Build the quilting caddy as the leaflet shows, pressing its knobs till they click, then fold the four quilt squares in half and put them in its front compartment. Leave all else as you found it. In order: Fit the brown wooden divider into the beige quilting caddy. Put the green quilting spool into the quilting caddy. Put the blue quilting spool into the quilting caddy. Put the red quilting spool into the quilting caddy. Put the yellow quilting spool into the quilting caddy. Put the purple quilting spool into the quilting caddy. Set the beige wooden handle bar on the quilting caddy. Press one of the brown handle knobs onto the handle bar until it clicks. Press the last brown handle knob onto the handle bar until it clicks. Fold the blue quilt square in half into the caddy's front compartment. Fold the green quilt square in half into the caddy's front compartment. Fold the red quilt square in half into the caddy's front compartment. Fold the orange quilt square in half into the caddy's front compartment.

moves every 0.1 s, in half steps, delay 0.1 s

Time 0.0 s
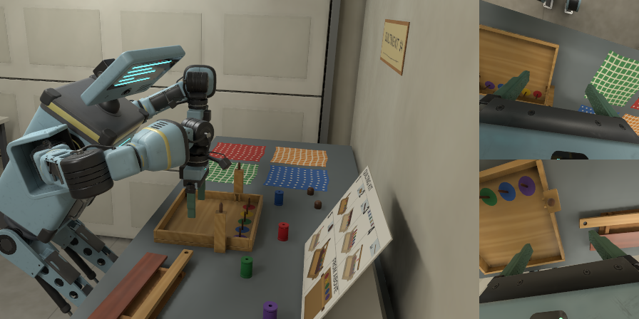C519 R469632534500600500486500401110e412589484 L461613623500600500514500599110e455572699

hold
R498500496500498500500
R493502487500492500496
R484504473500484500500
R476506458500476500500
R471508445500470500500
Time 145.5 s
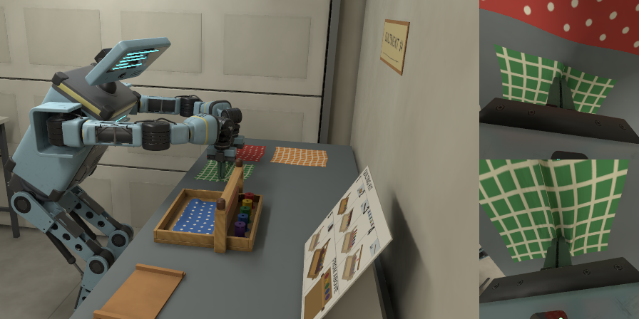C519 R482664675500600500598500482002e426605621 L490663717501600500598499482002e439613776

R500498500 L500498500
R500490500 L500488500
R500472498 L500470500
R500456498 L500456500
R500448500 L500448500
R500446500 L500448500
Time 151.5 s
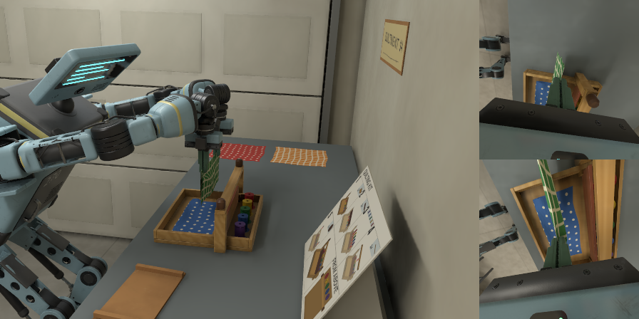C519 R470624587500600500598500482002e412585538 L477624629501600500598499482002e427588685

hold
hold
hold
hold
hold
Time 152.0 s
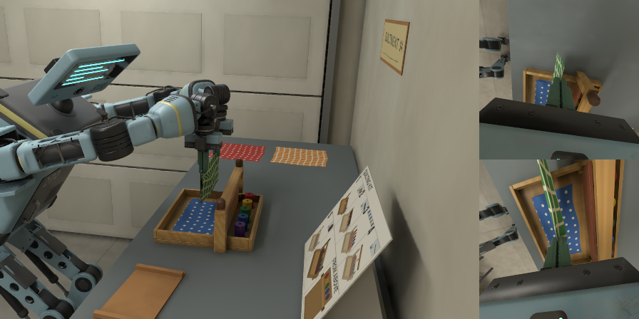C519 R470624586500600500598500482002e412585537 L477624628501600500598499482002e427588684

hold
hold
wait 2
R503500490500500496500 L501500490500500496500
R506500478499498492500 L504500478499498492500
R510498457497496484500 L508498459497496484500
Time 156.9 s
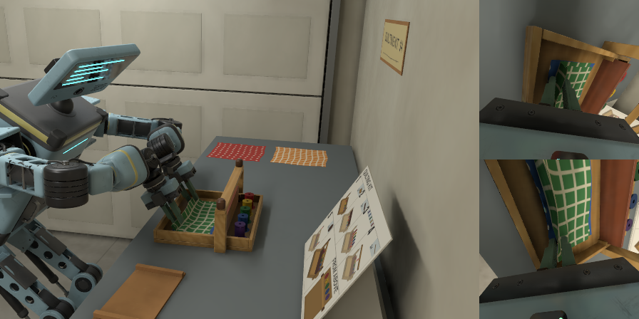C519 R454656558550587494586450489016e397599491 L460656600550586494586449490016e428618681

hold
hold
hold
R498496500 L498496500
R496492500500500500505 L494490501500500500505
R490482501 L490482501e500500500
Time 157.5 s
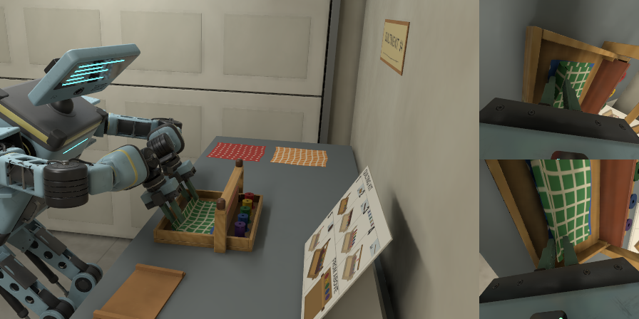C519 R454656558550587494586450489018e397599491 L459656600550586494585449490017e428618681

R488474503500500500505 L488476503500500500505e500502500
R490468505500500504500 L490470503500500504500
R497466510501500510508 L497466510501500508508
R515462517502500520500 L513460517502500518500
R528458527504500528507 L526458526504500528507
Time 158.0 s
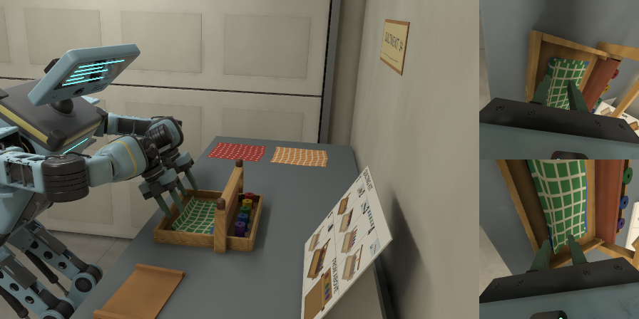C519 R452648559545589495588455489034e397595491 L457648602547588494588453489034e428616681

R535460535503500532500 L535458535503500534500
R536464543503500530503 L538464543503502532503
R535474557504502526500 L541474558504504526500
R536486571504506522500 L542486570504504522503
R539492580502506520500e537496604 L545492578502504520500e493468536
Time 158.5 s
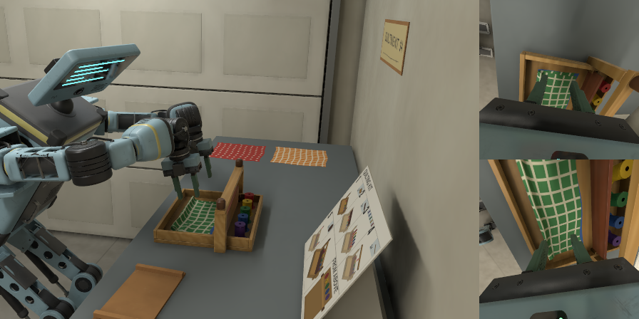C519 R461639571519598498597481486044e406591507 L467639614521598497597479486047e429610683

R539494580502506518505e531496611 L547492580502506520500e493464530
R537492578503506516500e522500614 L544490576502506518500e494460522
R534494569503506516500e514504614 L538492570503504516503e497468512
R526496550503504512500 L530494553503502512500
R517496532501502506500 L519498534501502508500
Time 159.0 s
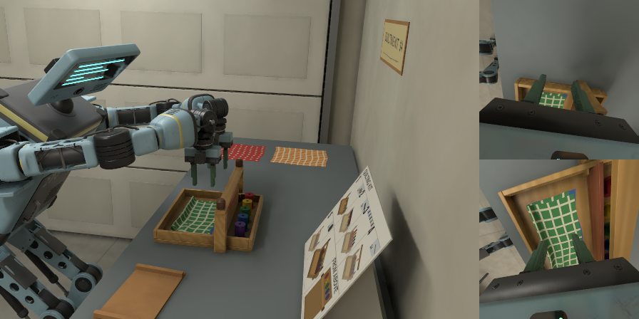C519 R471637591502600499598498481049e413591537 L479637634503600499598496481050e427601690

R509498513502502502500 L509498513
R504500502
hold
hold
hold
B500501500
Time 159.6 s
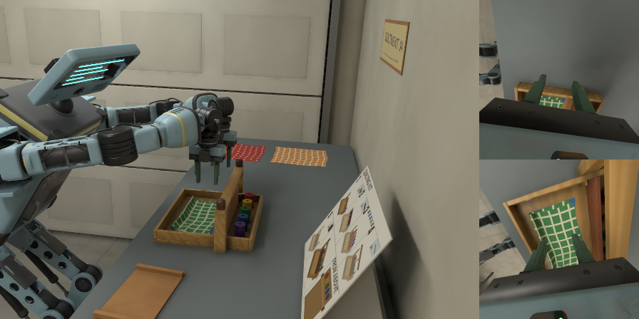C519 R472637594500600500598500480049e413592545 L481637636501600499598499480050e427601690

B500503500
B500506500
B500508500
B500510500
B500513500
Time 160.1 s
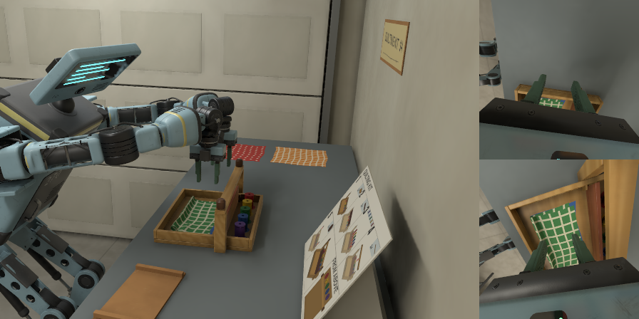C519 R473637597500600501598500480049e414592547 L481637639501600499598499481050e427601692

B501515500
B501517500
B500520500
B500522500
B500524500
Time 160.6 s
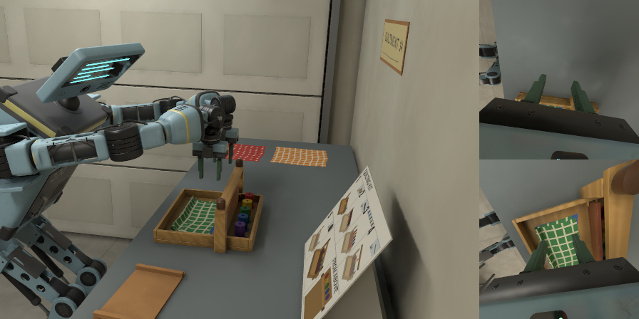C519 R474637605500600501598500480049e415592555 L483637648501600500598499480050e428601700

B501525500
B501527500
B501529500
B500531500
B500532500
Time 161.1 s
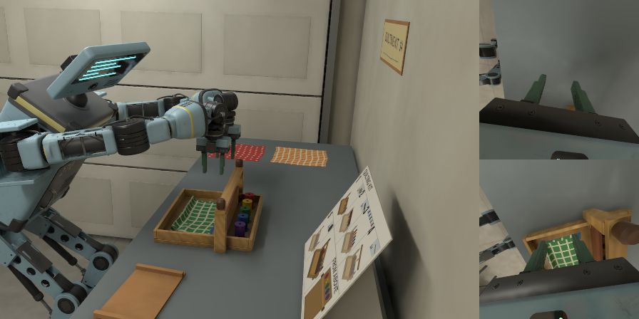C519 R476637620500600501598500480049e417592569 L485637662501600500598499480050e431601714

B500533501
R500500500 B501535501
B501536500
B501537500
B501538500
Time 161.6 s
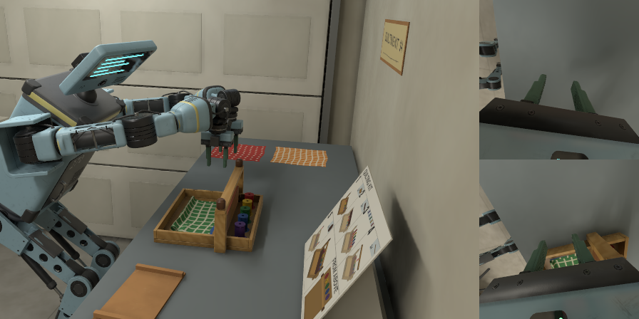C519 R479637639500600500598500480049e420592587 L487637681501600499598499481050e433601732

B501539500
B500540500
B500540500
B501541500
B501541500
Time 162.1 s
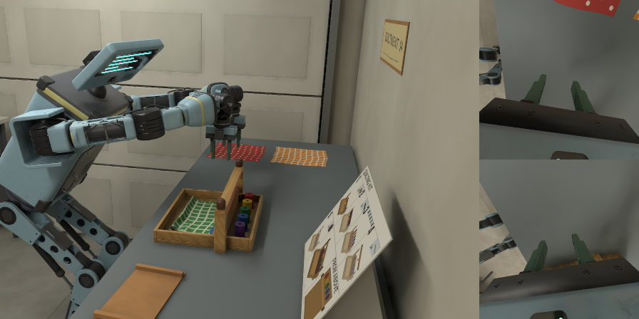C519 R481637660500600500598500480049e423592608 L490637702501600499598499481050e436601753

B501541500
B501540500
B501541500
B501540501
B500540501
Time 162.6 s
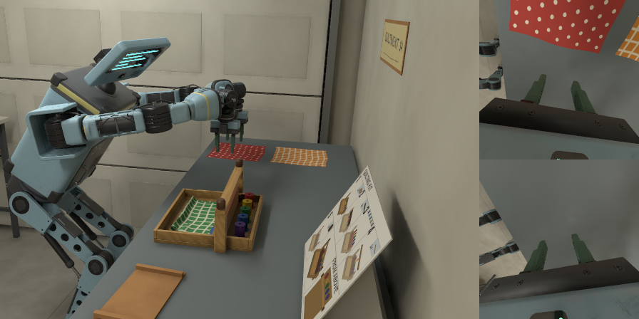C519 R485637681500600501598500480049e426592630 L493637724501600499598499481050e439601775

B500540500
B501539500
B501538500
B501536500
B501535500
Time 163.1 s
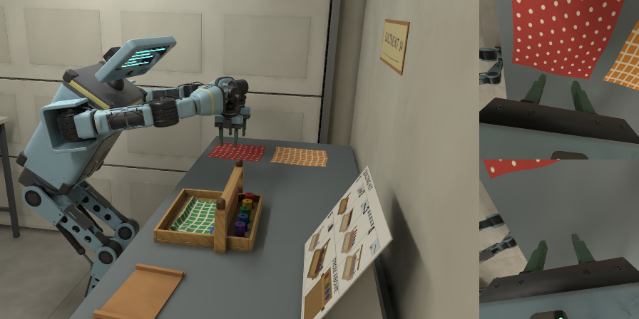C519 R488637702500600500598500481049e429592651 L496637745501600499598499481050e442601796

B501534500
B500533500
B500532500
B500530500
B501528500
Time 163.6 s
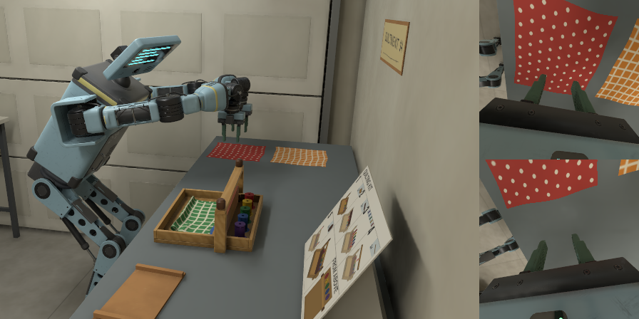C519 R490637720500600500598500481049e431592669 L499637762501600499598499481050e444601814

B501527500
B501525500
B500523500
B500520501
B500518500
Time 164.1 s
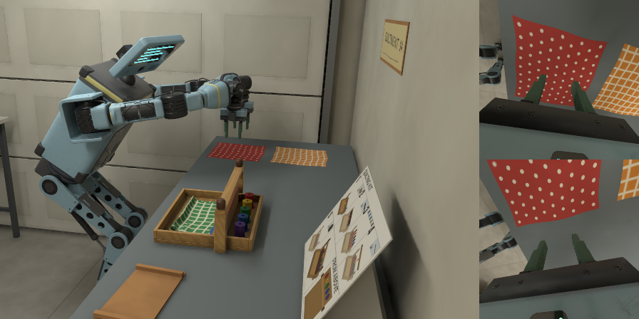C519 R492637734500600500598500481049e433592683 L501637776501600499598499481050e446601828

B500516500
B500515500
B501512500
B501510500
B500507500
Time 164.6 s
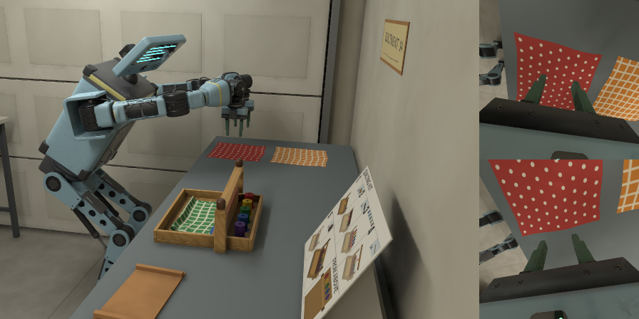C519 R493637742500600500598500481049e435592691 L502637784501600499598499481050e447601836

B500505500
hold
hold
hold
hold
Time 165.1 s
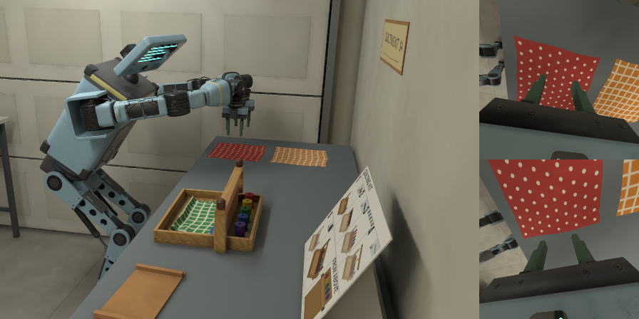C519 R494637743500600500598500481049e435592694 L502637785501600499598499481050e448601839

hold
hold
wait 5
R500508500 L500508500
R500518502 L500518502
R500536504 L500536504
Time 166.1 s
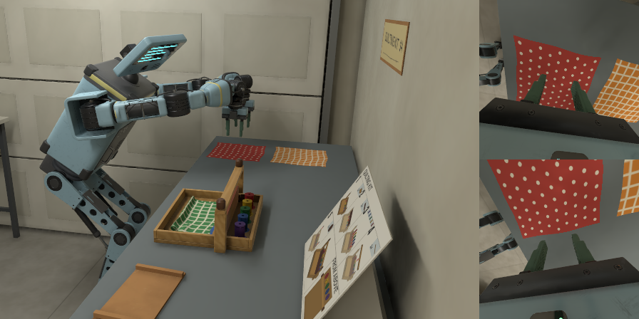C519 R493638743500600500598500481049e435592693 L502638785501600499598499481050e448601839

R499548506 L499550506
R501560508 L499560508
R501564508500498500500 L501562508
R499562508 L499564508500498500500
R499558506 L499560506
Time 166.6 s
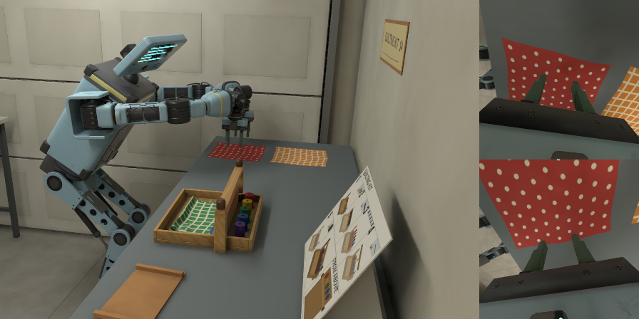C519 R494652745500600500598500481049e436599694 L502652787501600499598499481050e447608841

R500548504 L500548504
R500536502e502512504 L500536502
R500526502 L500526502
R500518500 L500520502
R500514500 L500512500
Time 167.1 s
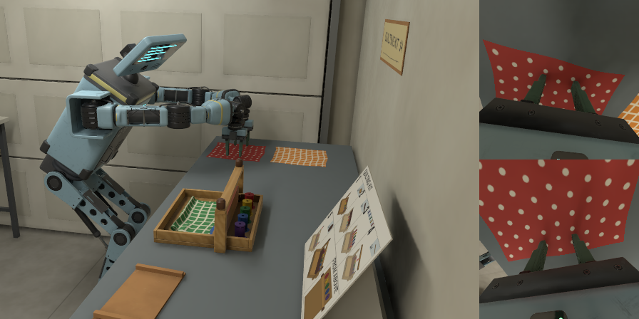C519 R494663746500600500598500482049e436605694 L502663788501600499598499482050e446613843

R502508498 L500508498
hold
hold
R500504500500500500494 L500506500500500500493
hold
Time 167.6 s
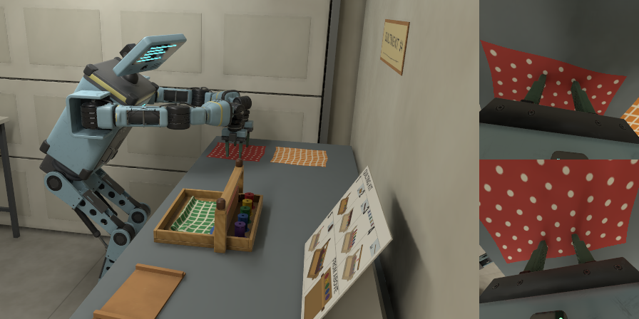C519 R494664746500600500598500481049e436606694 L502663788501600499598499482049e446614843

hold
hold
R502504500500500500494 L502506498500500500494
hold
hold
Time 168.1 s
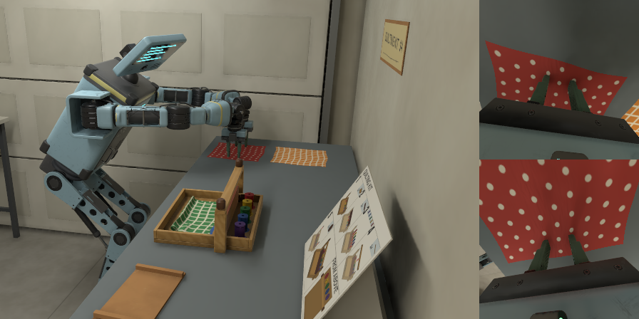C519 R493664746501600500598499481037e436606694 L502664788501600499598499482037e446614843

hold
R502504500500500500493 L502506500500500498493
hold
hold
hold
R502504500500500500494 L504506500500500500494
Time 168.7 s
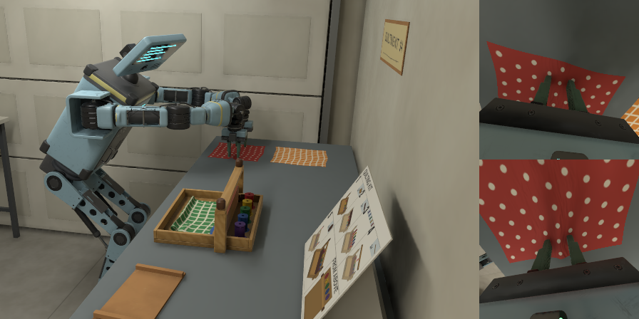C519 R493664746501600500598499481031e436606694 L502663788501600499598499482031e446614843

hold
hold
L502506500
R502504498500500500494 L502506500500500498494
hold
hold
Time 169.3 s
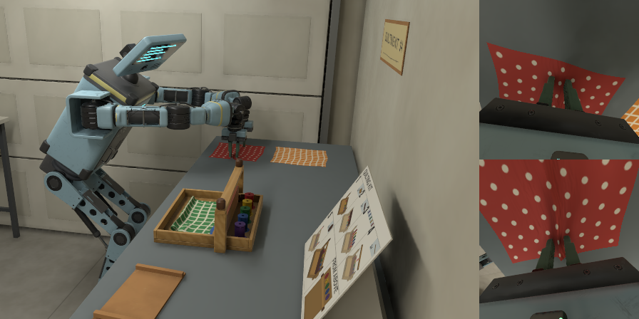C519 R494664746501600500598499481019e436606694 L502663788501600499598499482019e446614843

hold
R500504500500500500493 L504506500500500500493
hold
hold
hold
R502504498500500502495 L502506500500500498495
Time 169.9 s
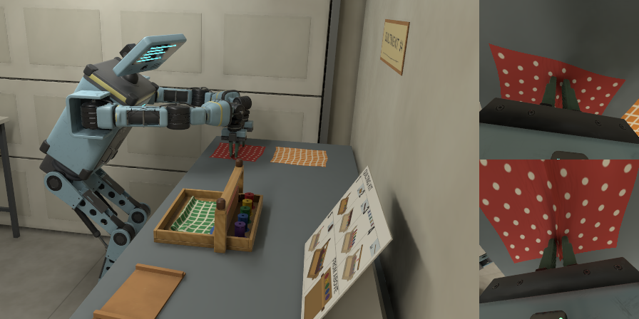C519 R493664746501600500598499481013e436606694 L502664788501600499598499481013e446614843

hold
R502504500500500500503
hold
R502504498500500500495
hold
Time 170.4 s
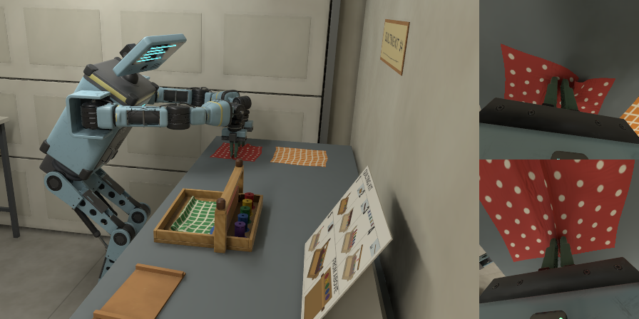C519 R493664746500600500598500482007e436606694 L502663788502600499598498481009e446614843

hold
hold
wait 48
L502506500500500502513
hold
L500506500
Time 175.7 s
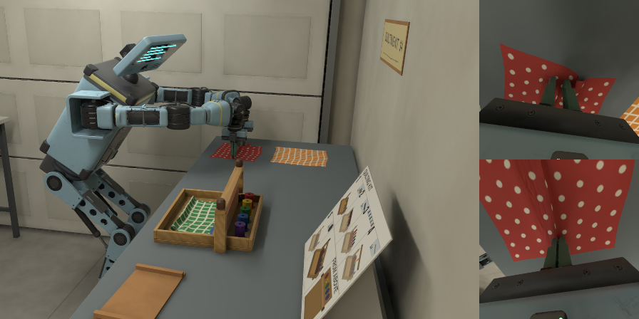C519 R493664746500600501598500482002e436606694 L502663788501600499598498482021e446614843

L498506500502500500500
L498506500502500500515
hold
hold
hold
L498506500500500500514
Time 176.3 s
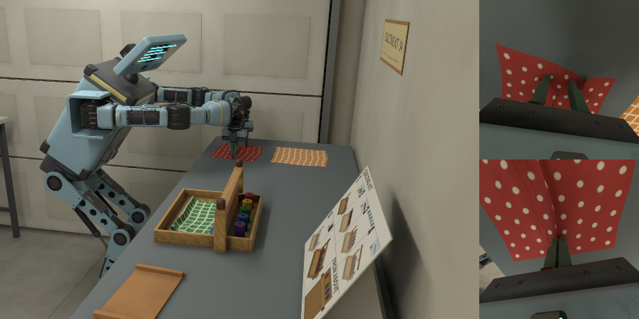C519 R494664746500600500598500482002e436606694 L502663788502600500598498482036e446614842

hold
hold
hold
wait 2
L498494500
L498482500
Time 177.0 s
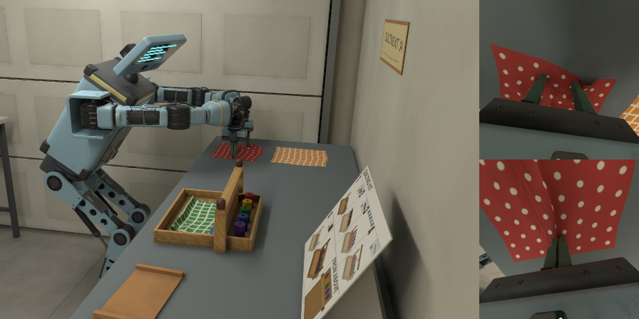C519 R494664746500600500598500482002e436606694 L502663788502600499598498482050e446614843

L498472500500500502500
L498470502502500504500
L500480500
hold
hold
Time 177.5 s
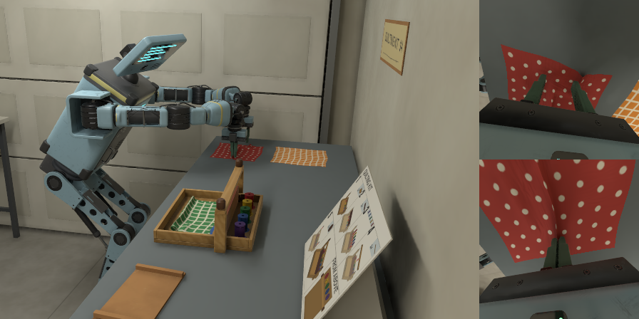C519 R494664746500600500598500482002e436606694 L502658788500600500598500482050e447611842

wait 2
L502502498500502500500
L500506498500506500500
L498512496500512500500
L498516496500514500500
L501518494500514500500
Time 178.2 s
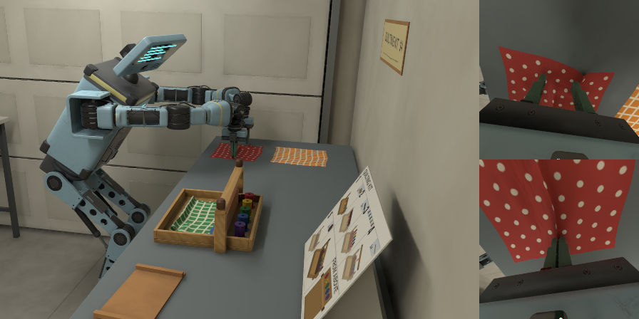C519 R494664746500600500598500482002e436606694 L501659787500600500597500476050e447612842

L501518494500512500500
L500518496500508500500
L500516500
L500510500
L500506500
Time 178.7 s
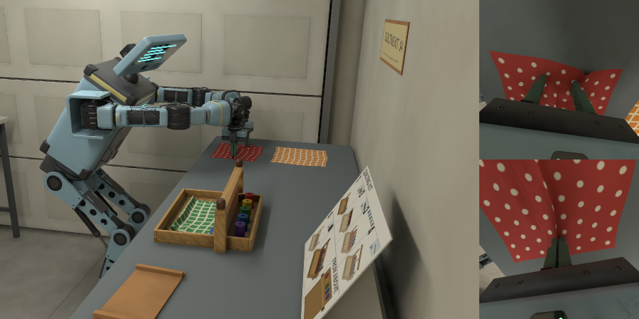C519 R494664746500600500598500482002e436606694 L501663786500600500595500469050e447614841

hold
hold
L500504500500500500493
hold
hold
hold
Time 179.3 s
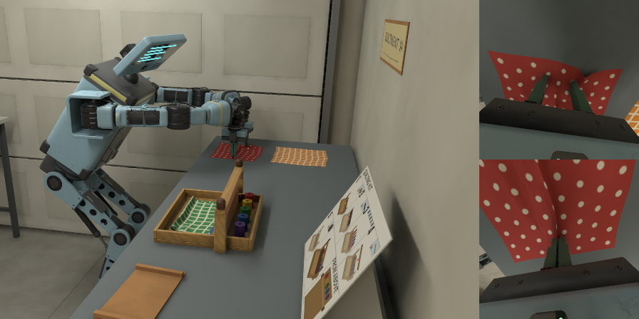C519 R493664746500600500598500482002e436606694 L501663786501600500595499469043e447614841

L500504500500500502494
hold
hold
hold
L500504502500500500493
hold
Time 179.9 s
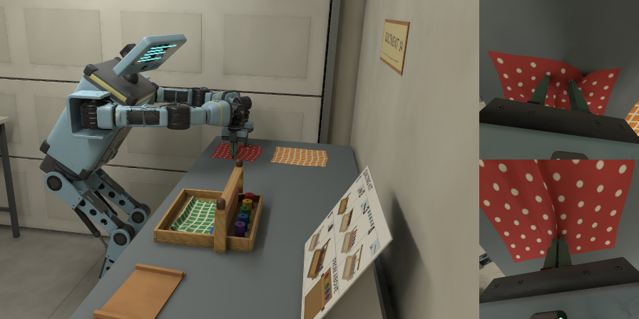C519 R494664746500600500598500482002e436606694 L501663786500600500595500469037e447614841

hold
hold
L500504500502500502495
hold
hold
